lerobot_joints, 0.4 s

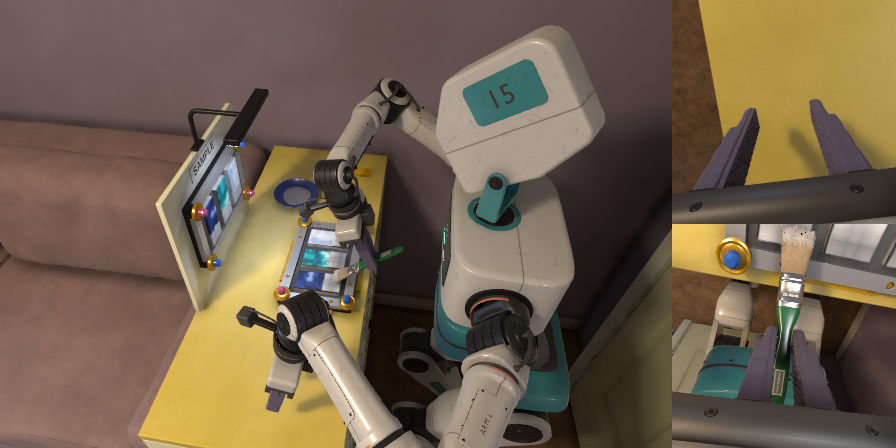R joints 121 9 -98 92 -41 93 -105, 301 8 109, -33 -6 -94, 8 -100 3, 16. L joints 127 71 -108 117 -82 91 -133, 429 335 82, 24 1 -97, 4 -100 0, 56. Torso joints 221. Base. Camera 241 694 884, 15 -71 -69, -98 -20 0
{"right_j1.pos": 120.9, "right_j2.pos": 9.0, "right_j3.pos": -98.3, "right_j4.pos": 92.0, "right_j5.pos": -41.0, "right_j6.pos": 93.2, "right_j7.pos": -104.9, "right_grip.pos": 13, "left_j1.pos": 127.1, "left_j2.pos": 71.2, "left_j3.pos": -107.5, "left_j4.pos": 116.9, "left_j5.pos": -81.7, "left_j6.pos": 91.2, "left_j7.pos": -133.5, "left_grip.pos": 44, "t1.pos": 220.7, "forward.pos": 0.0, "left.pos": 0.0, "turn_left.pos": 0.0}

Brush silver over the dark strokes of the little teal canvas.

{"right_j1.pos": 121.7, "right_j2.pos": 14.0, "right_j3.pos": -97.6, "right_j4.pos": 96.4, "right_j5.pos": -40.4, "right_j6.pos": 93.6, "right_j7.pos": -105.0, "right_grip.pos": 0, "left_j1.pos": 127.2, "left_j2.pos": 71.1, "left_j3.pos": -107.4, "left_j4.pos": 116.8, "left_j5.pos": -81.6, "left_j6.pos": 91.3, "left_j7.pos": -133.4, "left_grip.pos": 44, "t1.pos": 219.9, "forward.pos": 0.1, "left.pos": 0.1, "turn_left.pos": 0.0}
